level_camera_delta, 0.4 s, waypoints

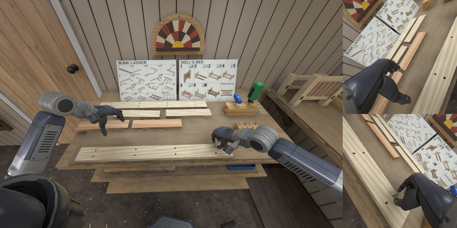R 222 532 341, -2 100 6, -45 -7 89, 8, tips 15 30 125, 15 64 125, 6 43 74, -10 41 65, -22 39 59. L -268 441 379, -1 100 0, -49 -1 -87, 86, tips 15 4 124, 21 -97 125, 4 -98 125, -12 -98 122, -28 -98 105. Base. Head 10 44. Camera 1418, 0 69 72, 100 0 0

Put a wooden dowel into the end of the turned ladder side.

R495492508493500498501t500500500i500500500m500500500r500500501l500500500 L500500500t500500500i500500500m500500500r500500500l500500500 B500500500
